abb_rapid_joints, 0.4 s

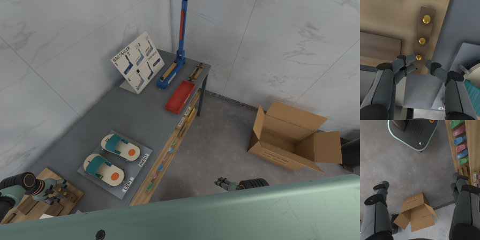R joints -51 0 135 0 -80 -32, 164 -237 957, 6 0 -100, 85 53 5, 126, tips 0 -75 146, 12 74 147, -12 74 147. L joints -18 48 75 53 -62 141, 288 561 867, 0 0 -100, 90 -44 0, 19, tips 0 19 146, 12 -17 147, -12 -17 147. Torso joints 930. Base. Camera 119 -7 1679, 54 -7 -84, -13 -99 0
T_ROB_R: MoveAbsJ [-51.1,0.3,134.7,0.3,-80.1,-31.8], vmax, fine, tool0;
T_ROB_R: g_MoveTo 126.1;
T_ROB_R: Set_thumb [0.0,-74.9,145.6];
T_ROB_R: Set_index [11.5,73.7,146.7];
T_ROB_R: Set_middle [-11.5,73.7,146.7];
T_ROB_L: MoveAbsJ [-18.5,48.0,74.7,52.9,-61.7,140.8], vmax, fine, tool0;
T_ROB_L: g_MoveTo 18.8;
T_ROB_L: Set_thumb [0.0,18.9,145.9];
T_ROB_L: Set_index [11.5,-17.0,146.7];
T_ROB_L: Set_middle [-11.5,-17.1,146.8];
Set_torso [930.5];
Set_base [0.0,0.0,0.0];

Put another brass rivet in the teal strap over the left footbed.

T_ROB_R: MoveAbsJ [-51.0,0.3,134.6,0.3,-80.1,-31.8], vmax, fine, tool0;
T_ROB_R: Set_index [11.5,73.6,146.8];
T_ROB_R: Set_middle [-11.5,73.6,146.8];
T_ROB_L: MoveAbsJ [-15.9,45.3,70.7,51.0,-61.0,137.7], vmax, fine, tool0;
T_ROB_L: g_MoveTo 18.7;
T_ROB_L: Set_thumb [0.0,19.1,145.9];
T_ROB_L: Set_index [11.5,-16.9,146.7];
T_ROB_L: Set_middle [-11.5,-17.0,146.8];
Set_base [-0.1,0.1,0.0];
